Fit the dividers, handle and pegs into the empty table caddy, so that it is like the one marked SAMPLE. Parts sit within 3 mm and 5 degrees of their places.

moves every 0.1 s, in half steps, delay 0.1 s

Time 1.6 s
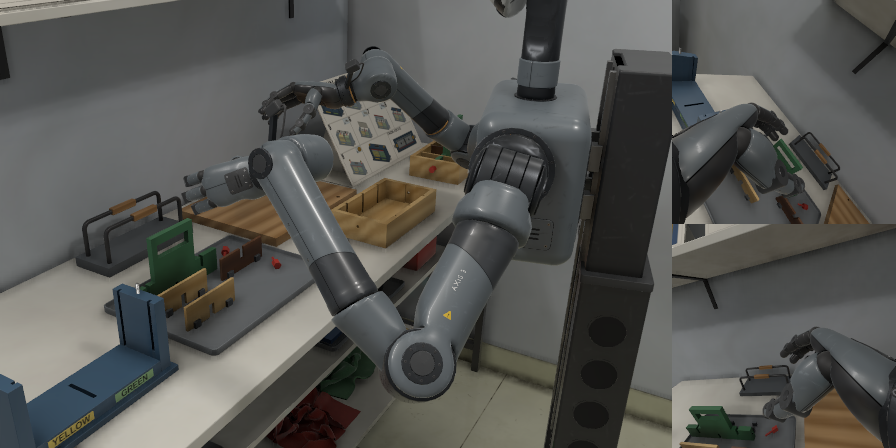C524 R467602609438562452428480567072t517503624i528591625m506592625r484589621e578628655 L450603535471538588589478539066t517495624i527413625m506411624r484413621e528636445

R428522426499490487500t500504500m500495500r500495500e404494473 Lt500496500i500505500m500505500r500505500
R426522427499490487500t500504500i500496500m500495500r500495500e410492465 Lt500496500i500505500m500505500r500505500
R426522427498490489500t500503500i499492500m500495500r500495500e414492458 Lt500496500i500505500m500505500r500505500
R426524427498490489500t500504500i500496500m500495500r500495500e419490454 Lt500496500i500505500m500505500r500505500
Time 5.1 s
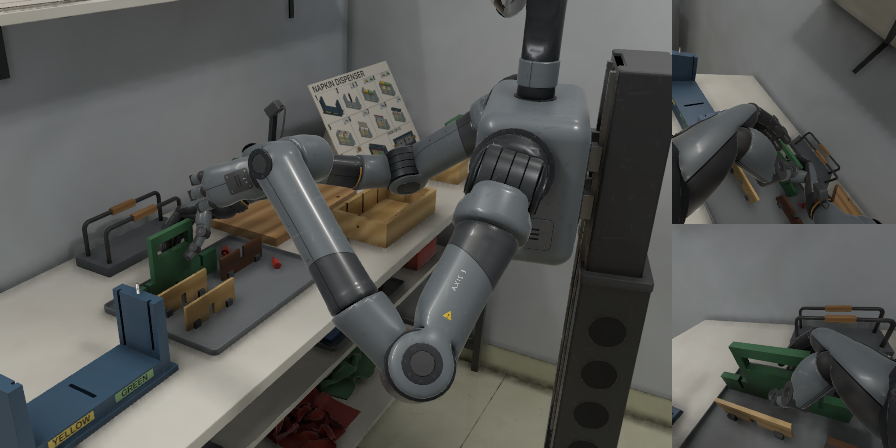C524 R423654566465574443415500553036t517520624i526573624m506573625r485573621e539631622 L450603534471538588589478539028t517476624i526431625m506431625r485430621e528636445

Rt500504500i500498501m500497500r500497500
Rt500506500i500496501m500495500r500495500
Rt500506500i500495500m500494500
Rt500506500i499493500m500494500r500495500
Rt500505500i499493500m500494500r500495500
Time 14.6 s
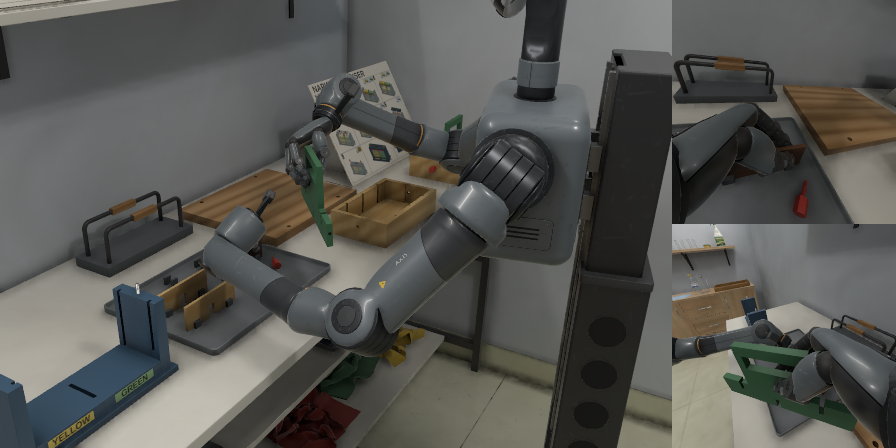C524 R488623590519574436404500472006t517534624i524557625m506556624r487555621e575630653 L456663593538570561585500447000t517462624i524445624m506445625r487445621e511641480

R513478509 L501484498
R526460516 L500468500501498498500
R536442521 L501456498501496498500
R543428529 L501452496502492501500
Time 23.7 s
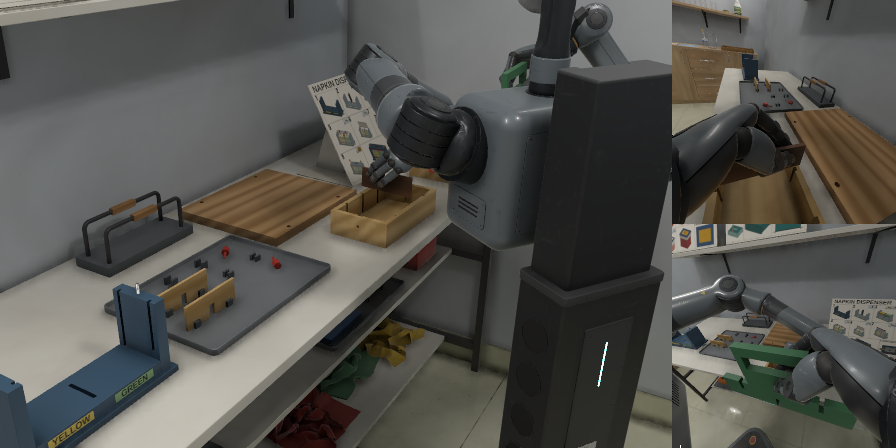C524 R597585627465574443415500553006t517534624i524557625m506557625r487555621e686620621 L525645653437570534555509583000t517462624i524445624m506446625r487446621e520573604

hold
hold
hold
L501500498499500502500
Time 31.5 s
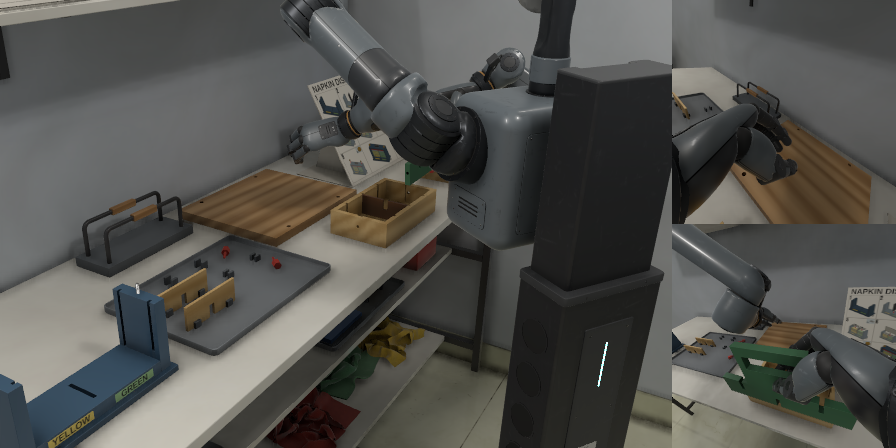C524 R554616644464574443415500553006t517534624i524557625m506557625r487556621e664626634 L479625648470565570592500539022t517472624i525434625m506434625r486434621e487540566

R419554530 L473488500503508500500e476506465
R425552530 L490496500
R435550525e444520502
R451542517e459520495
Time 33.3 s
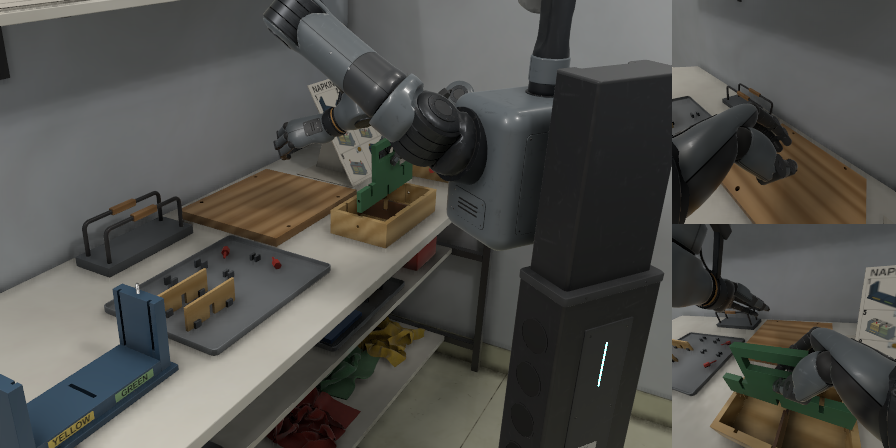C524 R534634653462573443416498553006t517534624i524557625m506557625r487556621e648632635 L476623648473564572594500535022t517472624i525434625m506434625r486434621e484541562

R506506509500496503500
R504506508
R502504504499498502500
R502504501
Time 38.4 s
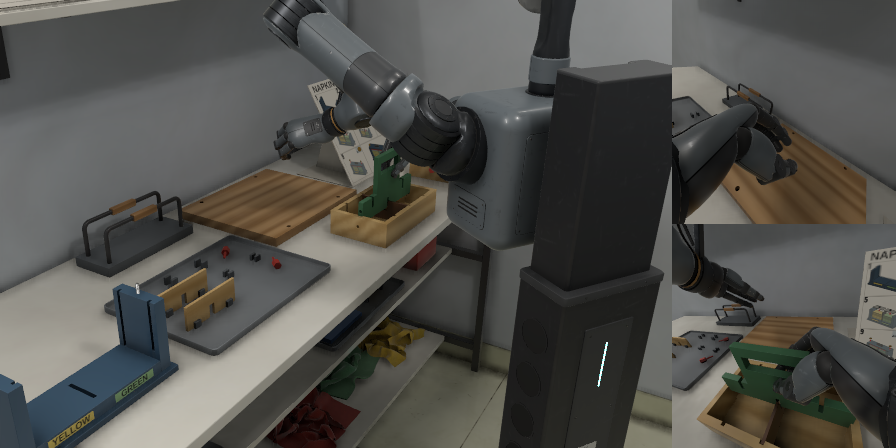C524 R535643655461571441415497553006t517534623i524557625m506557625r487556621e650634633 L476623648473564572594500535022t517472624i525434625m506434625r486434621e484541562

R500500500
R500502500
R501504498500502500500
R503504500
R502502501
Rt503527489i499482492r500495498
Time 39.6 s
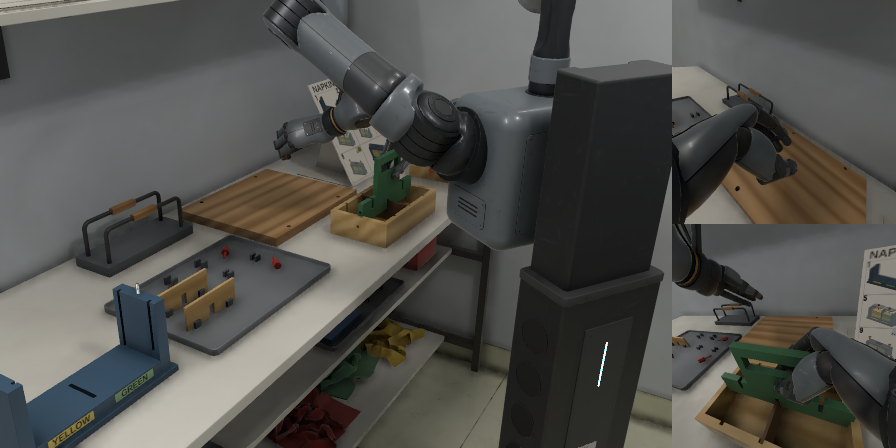C524 R535645655461571442416497554006t517534623i524557625m506557625r487556621e650634633 L476623648473564572594500535022t517472624i525434625m506434625r486434621e484541562

hold
hold
R500498500501500498500
R501494498
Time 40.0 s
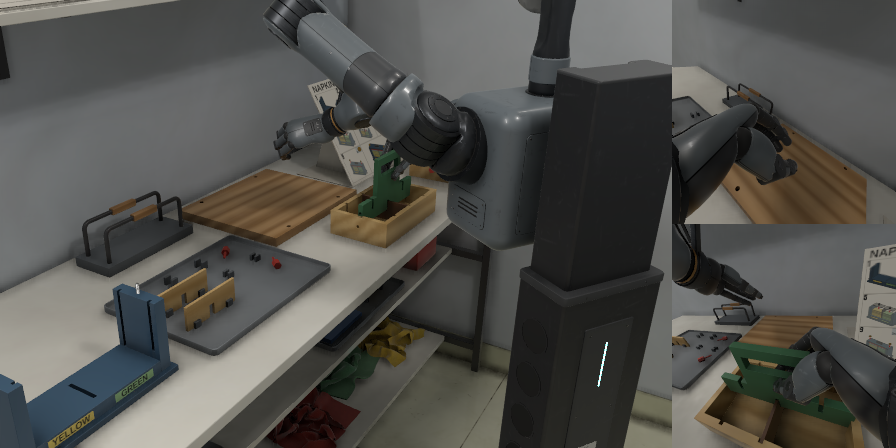C524 R535645655461571442416498554006t517534623i524557625m506557625r487556621e650634633 L476623648473564572594500535022t517472624i525434625m506434625r486434621e484541562

R500488497502500497500
R500492497
R498502499
R500510500
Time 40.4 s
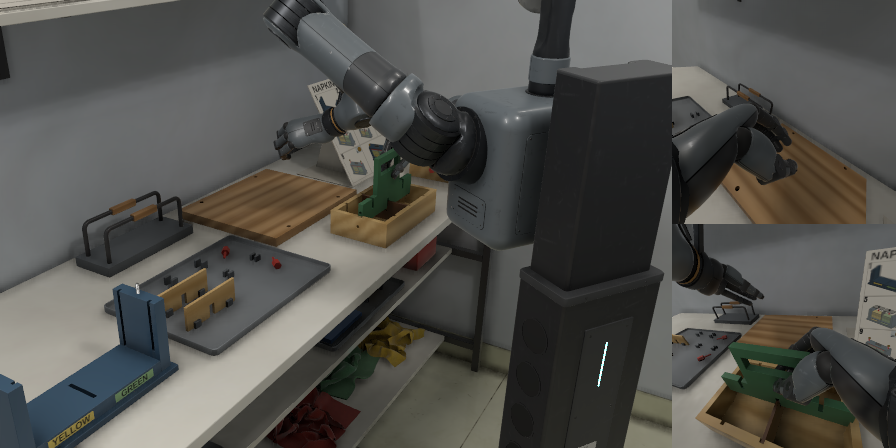C524 R535644655462573443416498553006t517534623i524557625m506557625r487556621e650633634 L476623648473564572594500535022t517472624i525434625m506434625r486434621e484541562

R502510501
R502508501
R503508500
R503506500500502500500e507496500
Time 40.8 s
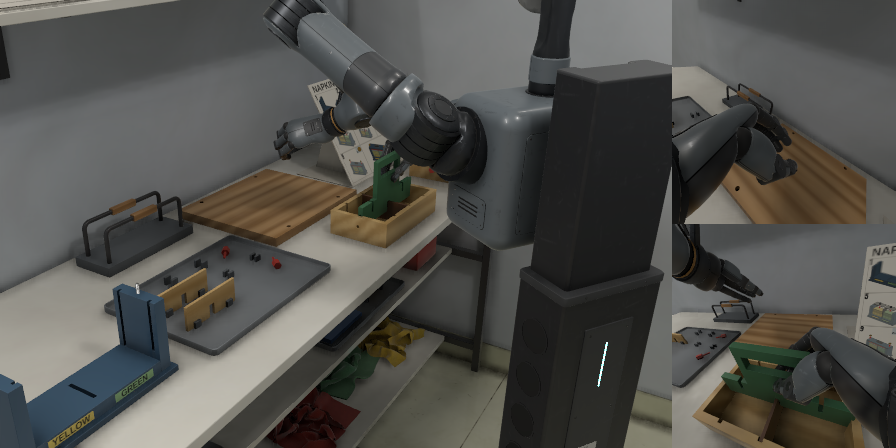C524 R535646655462573443416498554006t517534623i524557625m506557625r487556621e650634633 L476623648473564572594500535022t517472624i525434625m506434625r486434621e484541562

R502506501e506494502
R502504501
hold
hold
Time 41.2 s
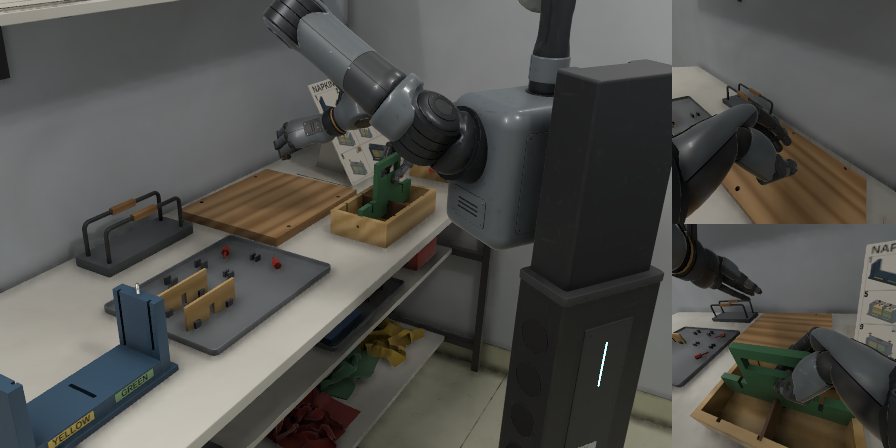C524 R535647655462573443416498554006t517534623i524557625m506557625r487556621e651633633 L476623648473564572594500535022t517472624i525434625m506434625r486434621e484540562

hold
R503500502 L500498500
R503502502
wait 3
R503502502
R503502502498502499500
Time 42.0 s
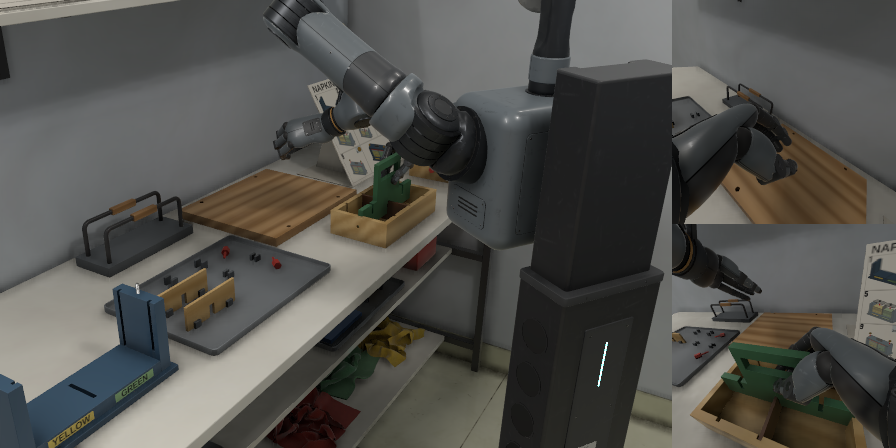C524 R535647655462573443416498554006t517534623i524557625m506557625r487556621e651634633 L476623648473564572594500535022t517472624i525434625m506434625r486434621e483540562

R503502502
R503502502
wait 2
R503500502
R500494503501500498500
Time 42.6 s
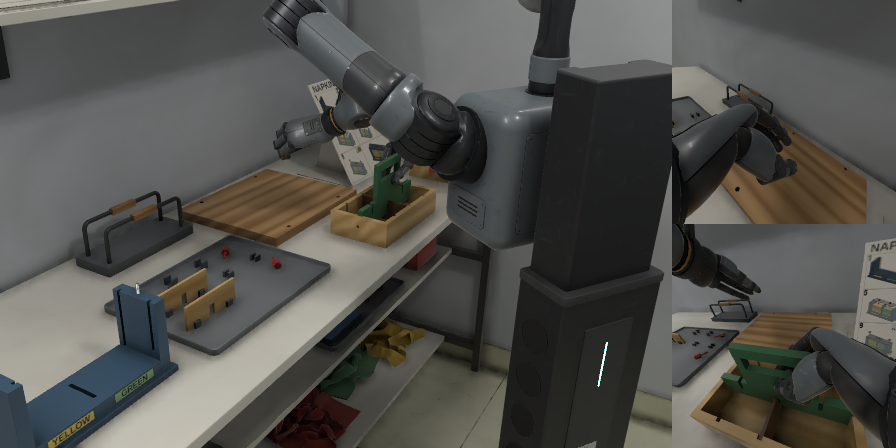C524 R535648655461572443416499555006t517534623i524557625m506557625r487557621e651634633 L476623648473564572594500535022t517472624i525434625m506434625r486434621e484540562

hold
R502502501
R500508500
R502510501
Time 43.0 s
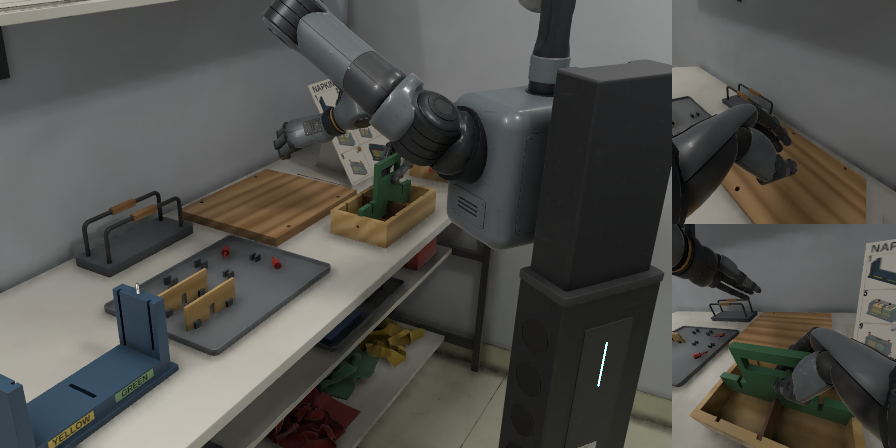C524 R535648655462573443416499555006t517534623i524557625m506557625r487557621e651633633 L476623648473564572594500535022t517472624i525434625m506434625r486434621e484540562

R503510502
R503512502498502499500
R503510502
R503506502e506494505
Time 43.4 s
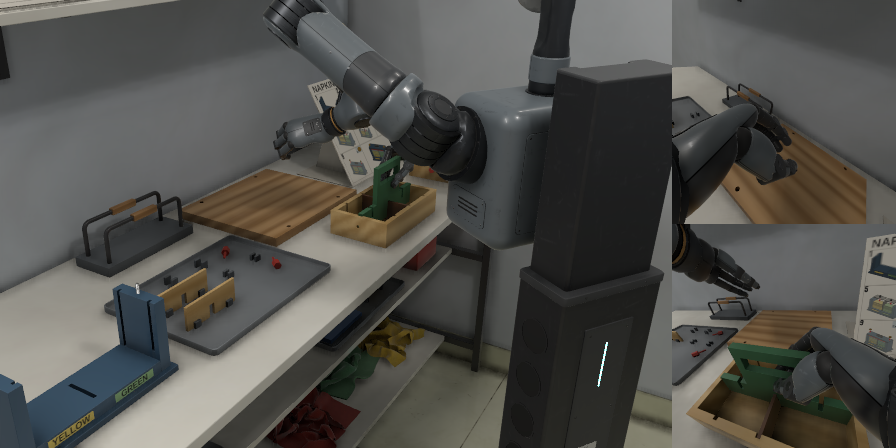C524 R535650655462573443417499555006t517534623i524557625m506557625r487557621e651634633 L476623648473564572594500535022t517472624i525434625m506434625r486434621e483540562

R503506502
hold
Rt504527489m500494497r500494497
R503500502
hold
Rt503518494i499489496m500496498r500496498
Rt501504499i500497499m500499500r500499500
R503498502t500499500i500501500m500501500r500501500
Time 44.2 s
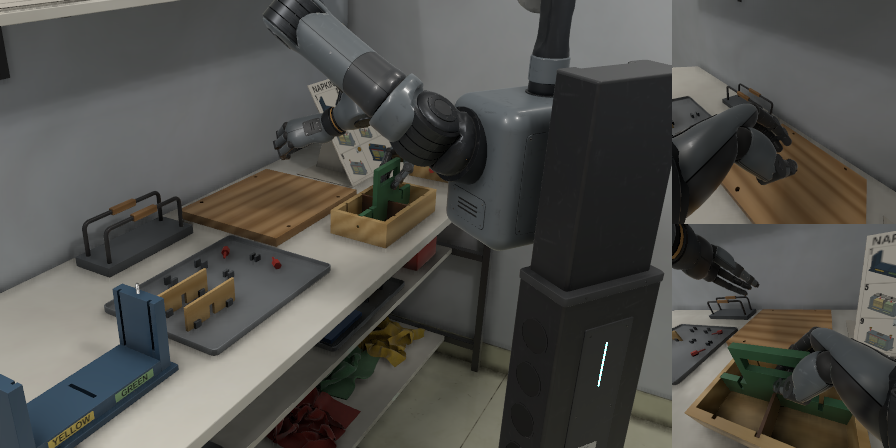C524 R535651655462573443417499555007t517534624i524557625m506558625r487557621e652633633 L476623648473564572594500535022t517472624i525434625m506434625r486434621e483541561

Rt500499500i500501500m500501500r500501500
Rt500498500i500502500m500502500r500502500
Rt500498500i500502500m500503500r500502500
Rt500494499i501508499m500507499r499507500
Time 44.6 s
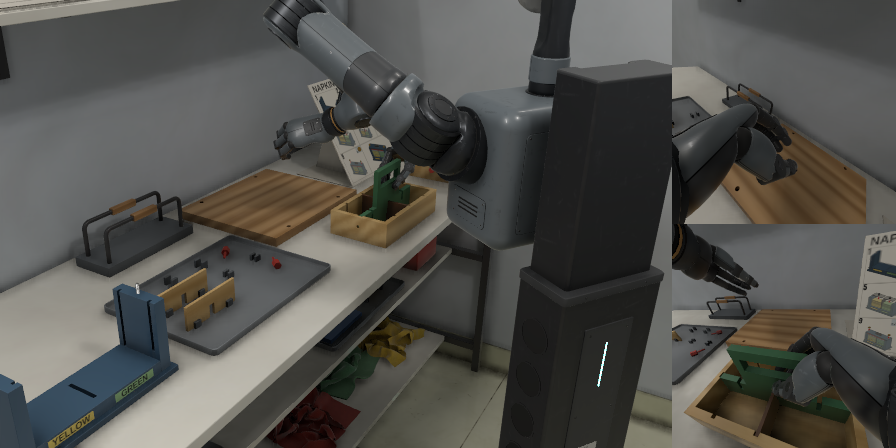C524 R535651656462573443417499555012t517531624i525560625m506560625r486559621e652633633 L476623648473564572594500535022t517472624i525434625m506434625r486434621e484541562

Rt500492499i501510499m500509499r499509500
Rt500494500r499509500
hold
Ri500501500r500502500 Li500499500
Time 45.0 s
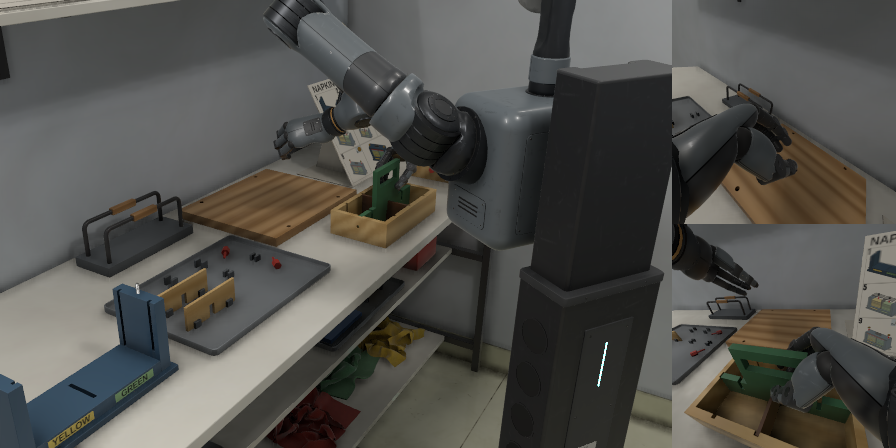C524 R535651656462573443417500555029t517524623i526569624m506569624r485569621e652633633 L476623648473564572594500535022t517472624i525434625m506434625r486434621e484541562

Lt500506501i501492502m500505497r500502499
Rt500501500 Lt499519502i502479503m500517483r501514490
Lt500531500i503469500m500522465r502526470
Lt500534497i503470497m500515460r501524458
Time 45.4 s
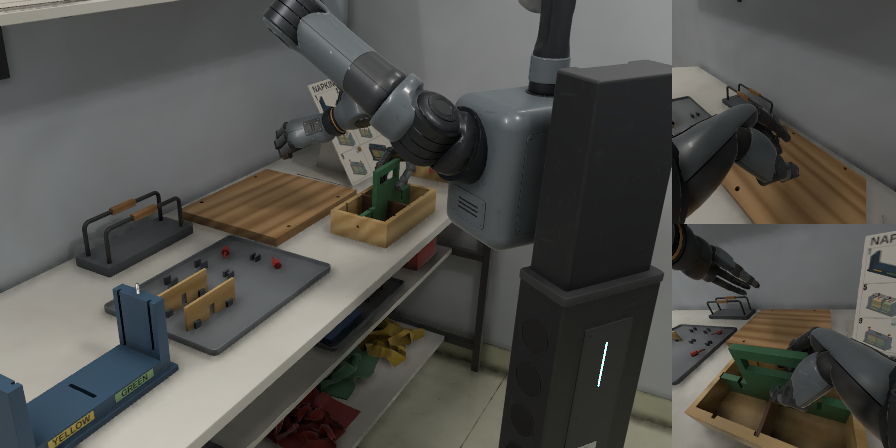C524 R535651656462573443417500555028t517524624i526569624m506569624r485569621e652633633 L476623648473564572594500535040t517488626i527414628m506450608r487449610e483541562

Lt500525496i502480496m500506468r500512461
Lt500513497m500501485r500502477
Lm500501493r500500490
Lr500500495
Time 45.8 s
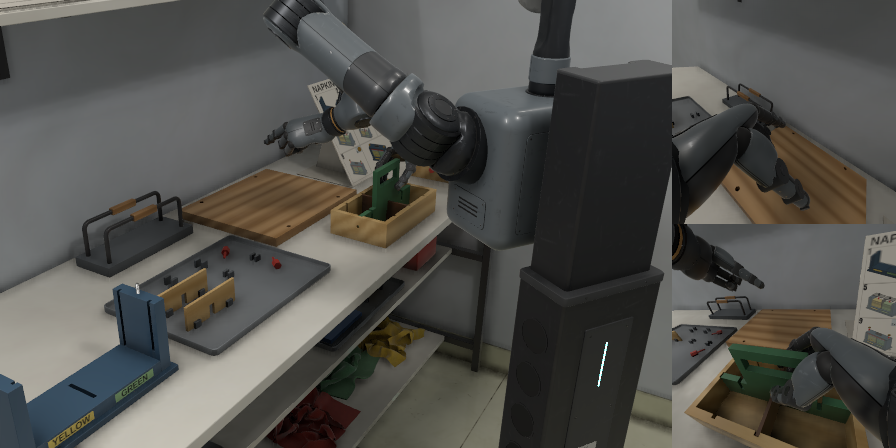C524 R535651656462573443417500555028t517525624i526569624m506569624r485569621e652633633 L476623648473564572594500535071t517512622i529395624m506456577r487461571e484541561

Lr500499496
hold
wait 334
R502494504 L495494496t500497501i500503501
R505486506501502498500 L486486492t500494502e485506477
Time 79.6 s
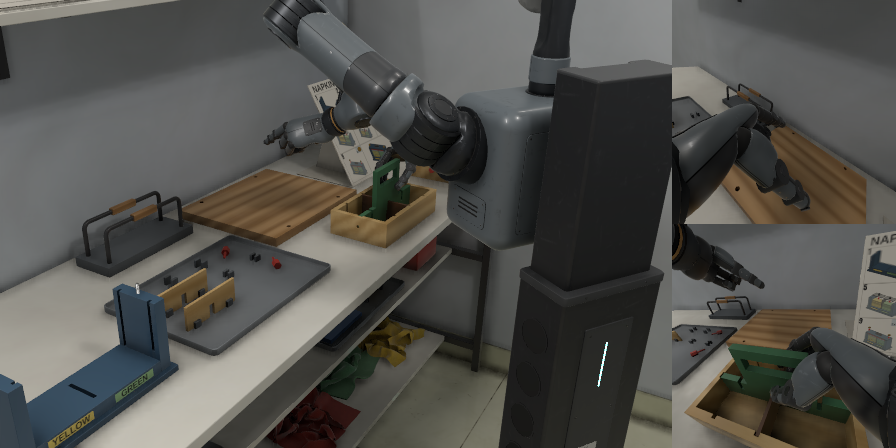C524 R535651656462573443417500555028t517525624i526569624m506569624r485569621e652633634 L476623648473564572594500535071t517513622i529395624m506456575r487460567e483540561

R511474513501504498500 L475476487i500504501
R513462519500504500500 L462466480t500494501i499506501e475504445
R517448524500508500500 L453454476e471510430
R519442528500512500500 L449450475t500494501i500507501m500500499r500500499e468518421
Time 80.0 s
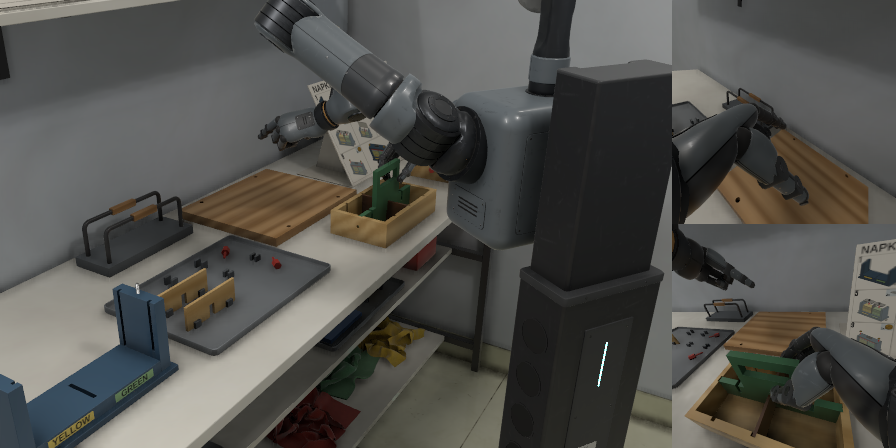C524 R538644659460573444418500558028t517525624i526569624m506569624r485569621e654629636 L469617645473564572594500535060t517505624i528401625m506456575r487460567e478542549

R517442527501514498500 L450452477t500499500i500501500r500499500e476518426
R510444527502518497500 L456460478t500497500i500503500r500500501e488510442
R499458522507522493500 L471470486i500502499r500500501
R486472517511522491500 L483482493t500498499i500505499m500500501
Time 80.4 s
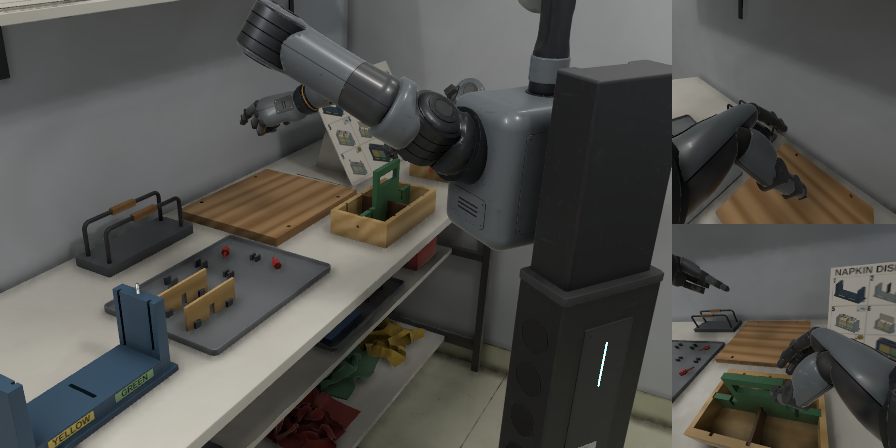C524 R540631665455575451426500567028t517525624i526569624m506569624r485569621e657622639 L459607640473564572594500535055t517502624i528405626m506456574r487460567e474545537

R475486511512524487500 L492492497t500497500
R467496508513526485500 Lt500496498i500505497
R464498509514526483500 Lt500495497i500506493
R464498509513526482500 Lt500495495i500505493
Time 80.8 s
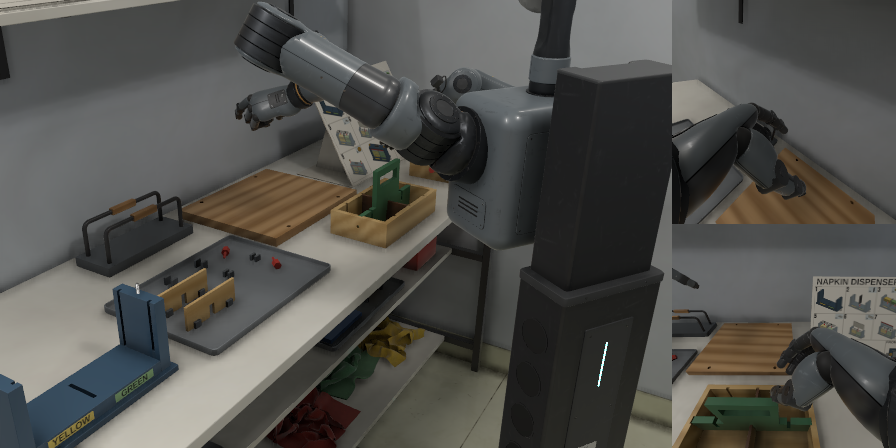C524 R535629669456583466440500580028t517525624i526569624m506569624r485569621e651615645 L458605640473564572594500535047t517498623i527412623m506456575r487460567e474545535

R465498507513526482500 Lt500495493i500504493
R464500509514526481500 Lt500495493i500504493
R463498508511526481500 Lt500496493i500505493
R463498508510526480500 Lt500495493i500505494
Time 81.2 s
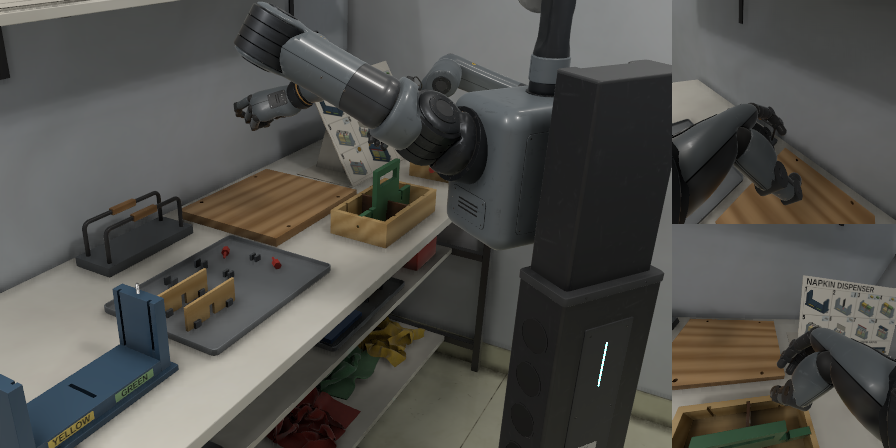C524 R527629671464591482456500590028t517525624i526569624m506569624r485569621e639608649 L458605640473564572593500535037t518491615i527419614m506456575r487460567e474545535

R464500509510526480500 Lt500495494i500505497
R464500509510526480500 Lt500495495i500505498
R467500508507524480500 Lt500495497
R471498506504520484500 Lt500496499i500505500
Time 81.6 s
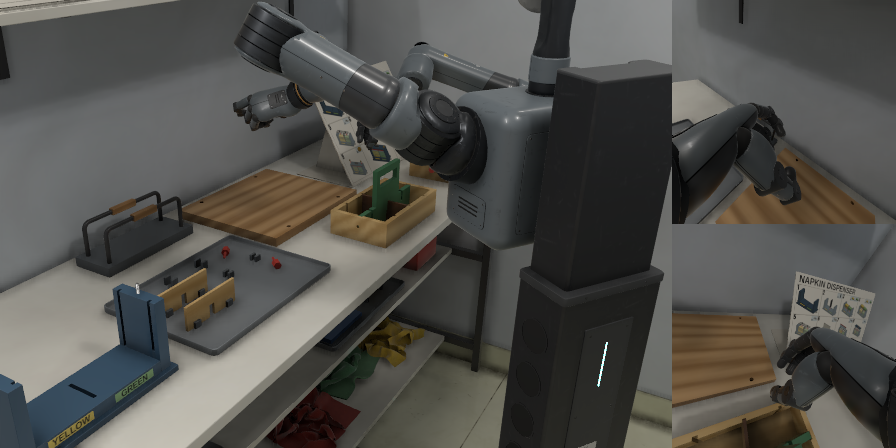C524 R520630674476597493475500597028t517525624i526569624m506569624r485569621e623601650 L458606640473564572593500536028t518485608i527425609m506456575r487460567e474545535

R480500503504514488500 Lt500495500i500504500
R489500502503508492500 Lt500496500
R496500502 Lt500496500i500502500
Lt500499499i500503499m500500499r500500499
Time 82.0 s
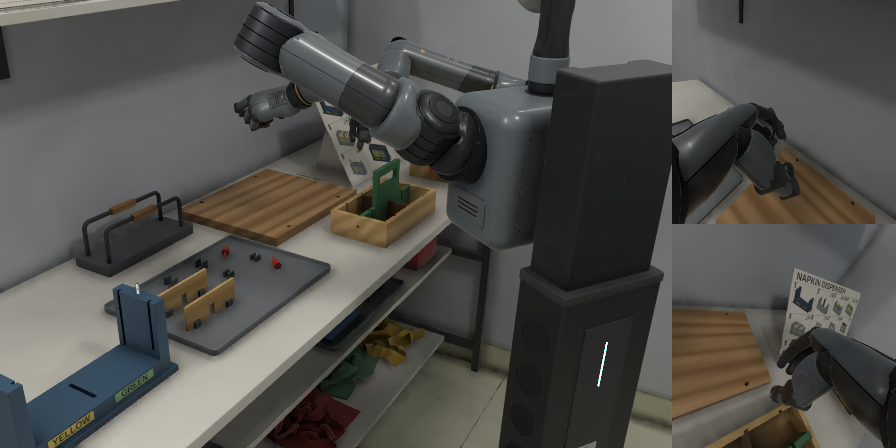C524 R516630675484599497484500599028t517525624i526569624m506569624r485569621e616598649 L458606640473564572593500535021t518480608i526429609m506456575r487460567e474545535

Lt500495499i499507498m500500497r500500497
Lt499500500i500501500m500500499r500500499
Lt500497499i500503499m500500499r500500499 B499500501
Lt499501500i500496501m500500502r500500502 B493500509
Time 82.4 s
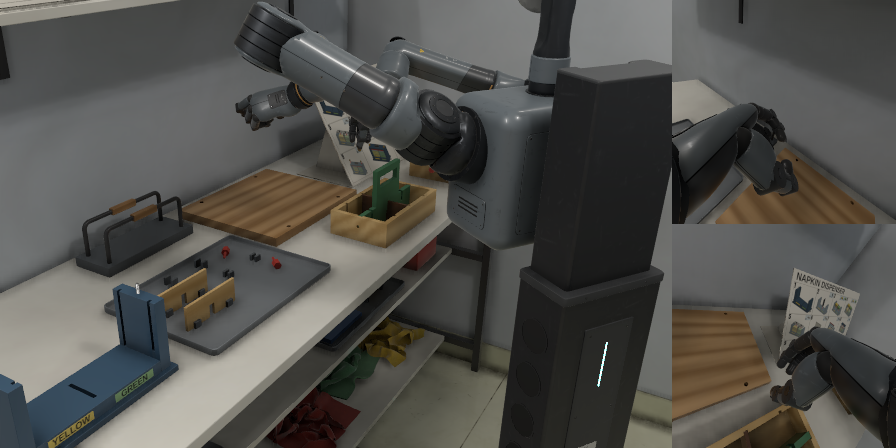C524 R516630675483599497484500599028t517525624i526569624m506569624r485569621e616598649 L458606640473564572594500535016t517477607i526433608m506456573r487460565e474545535

Lt500501500 B481500523
R500496493 L500496493r500500501 B468499540
R499492487 L500494483t500501501 B457498555
B449497565
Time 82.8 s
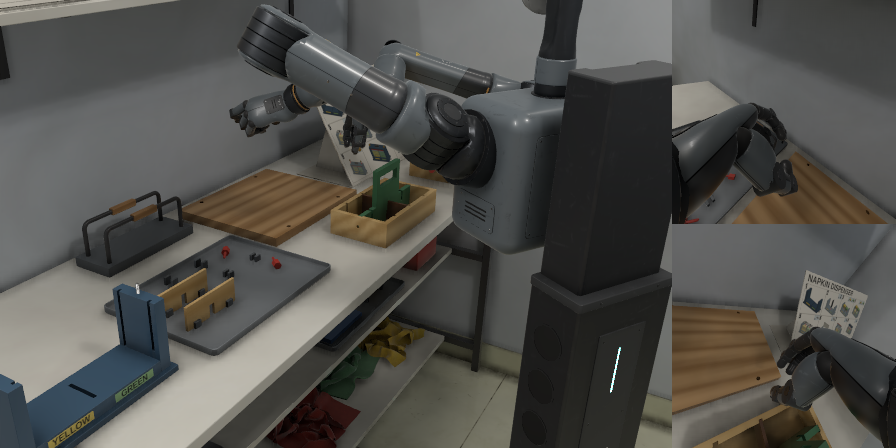C524 R509630660484599495476501597028t517525624i526569624m506569624r485569621e610598640 L454606621467565569590500543018t517478607i526430609m506456575r487460567e481545511

R501494491 B444496569
L503498500 B443496568
B446497563
B453497555
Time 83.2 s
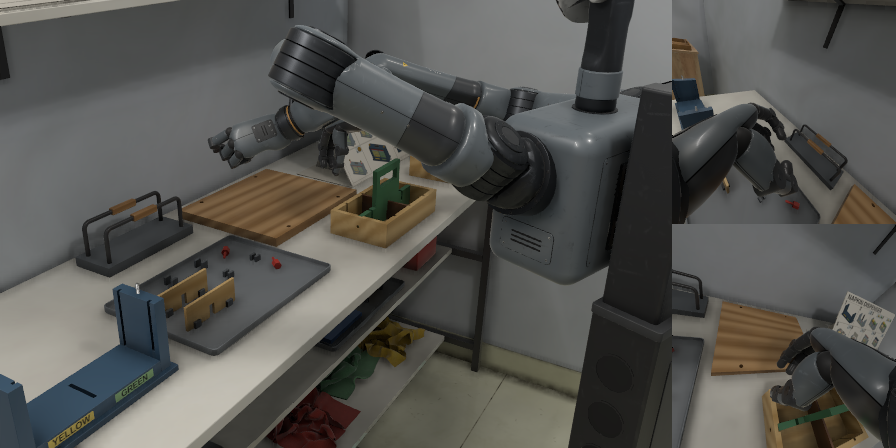C524 R498629617485599493456500590028t517525624i526569624m506569624r485569621e600598620 L452606566453564561579500561018t517478608i526430609m506456575r487460567e501545467

L501500506 B462498546
B474499531
L497504508 B487499513
R499506512 L498504513 B501500507
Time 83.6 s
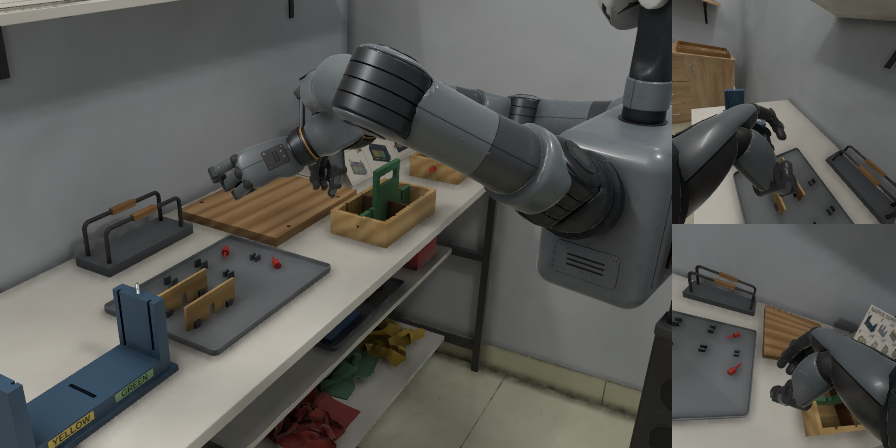C524 R496629591486599491445499584028t517525624i526569624m506569624r485569621e598598609 L457605535446564555571500570018t517478608i526430609m506456575r487460567e515545447

B514500516
R496504505 L494504505 B526500535
R492502497 L492504497 B536501553
L493504493 B545503566
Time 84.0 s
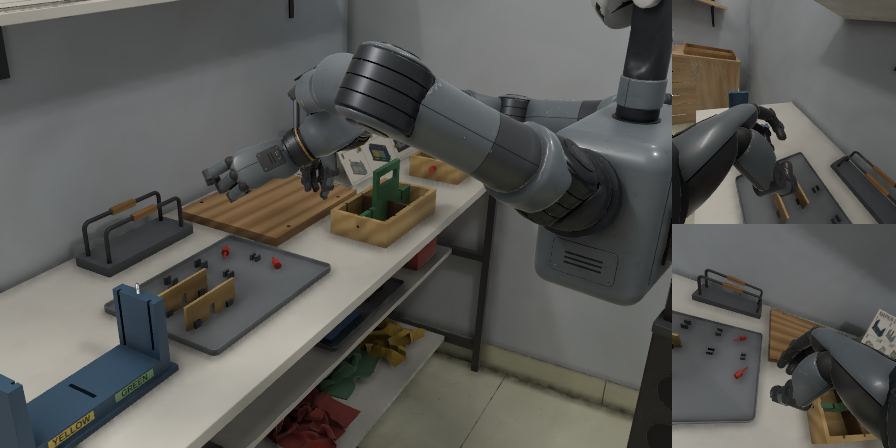C524 R486629590486598490441500580028t517525624i526569624m506569624r485569621e581598613 L450605532443564551567500574018t517478608i526430609m506456575r487460567e511545445

R492502494 L495504494 B550503572
B552504571
B551503568
B547503563
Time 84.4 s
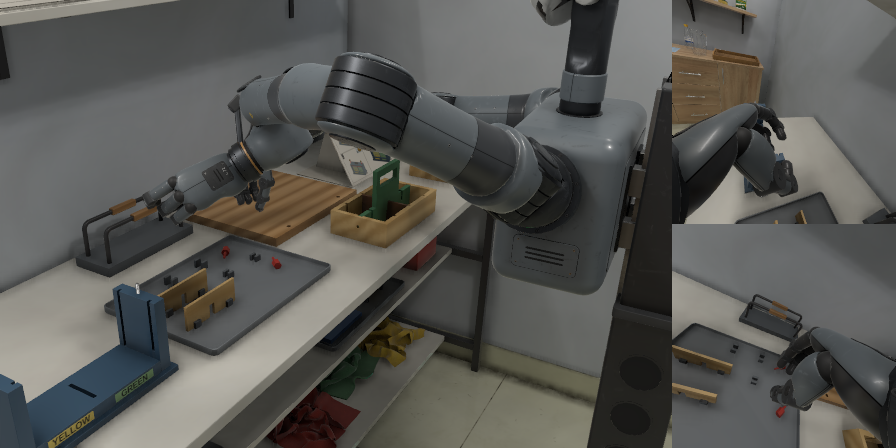C524 R451630570489599487425500566028t517525624i526569624m506569624r485569621e540598614 L429606506434564538550500587018t517478608i526430609m506456575r487460567e507545435

B539502553
B530502541
R507496500 L504496501 B518501523
hold
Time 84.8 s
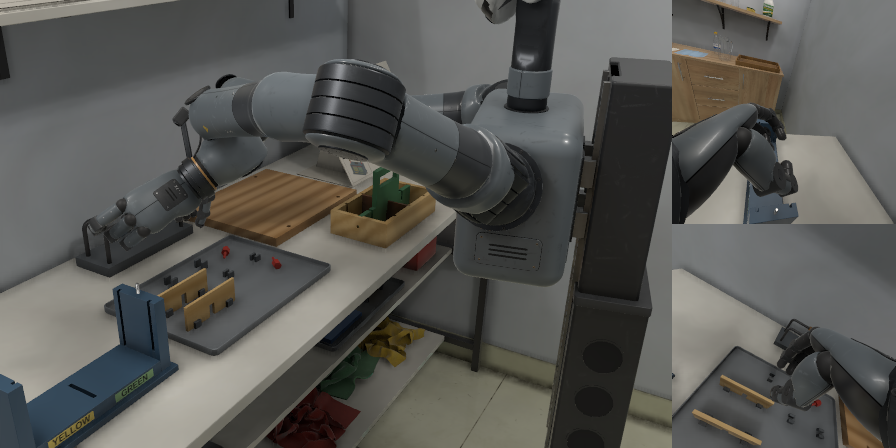C524 R429630553491599486416500554028t517525624i526569624m506569624r485569621e515598610 L417606486429564528536500593018t517478608i526430609m506456575r487460567e506545428

R507496507 L508494506
hold
R502498501
hold
